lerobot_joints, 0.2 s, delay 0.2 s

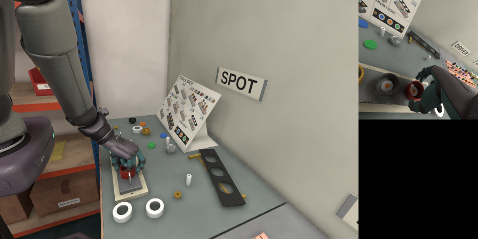R joints 46 48 53 147 45 -57 -43, 366 -3 61, 0 -1 -100, 95 -32 0, 59, tips 15 10 124, 23 84 125, 7 84 125, -10 40 65, -21 39 59. Torso joints 702. Base. Camera 320 -479 472, 40 81 -43, 91 -40 7
{"j1.pos": 46.0, "j2.pos": 48.4, "j3.pos": 52.8, "j4.pos": 146.7, "j5.pos": 45.3, "j6.pos": -57.1, "j7.pos": -43.5, "grip.pos": 61, "thumb_x.pos": 15.2, "thumb_y.pos": 9.7, "thumb_z.pos": 124.2, "index_x.pos": 23.4, "index_y.pos": 83.8, "index_z.pos": 125.3, "middle_x.pos": 6.8, "middle_y.pos": 83.7, "middle_z.pos": 125.3, "ring_x.pos": -9.9, "ring_y.pos": 40.0, "ring_z.pos": 64.9, "little_x.pos": -21.3, "little_y.pos": 39.1, "little_z.pos": 59.2, "t1.pos": 701.7, "forward.pos": 0.0, "left.pos": 0.0, "turn_left.pos": 0.0}

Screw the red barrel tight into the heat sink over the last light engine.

{"j1.pos": 63.6, "j2.pos": 46.1, "j3.pos": 49.4, "j4.pos": 143.9, "j5.pos": 11.2, "j6.pos": -23.8, "j7.pos": -64.1, "grip.pos": 51, "thumb_x.pos": 15.2, "thumb_y.pos": 15.7, "thumb_z.pos": 124.2, "index_x.pos": 23.4, "index_y.pos": 78.7, "index_z.pos": 125.3, "middle_x.pos": 6.8, "middle_y.pos": 78.7, "middle_z.pos": 125.3, "ring_x.pos": -9.9, "ring_y.pos": 40.0, "ring_z.pos": 65.6, "little_x.pos": -20.7, "little_y.pos": 39.2, "little_z.pos": 59.7, "t1.pos": 702.4, "forward.pos": -0.1, "left.pos": -0.1, "turn_left.pos": 0.0}
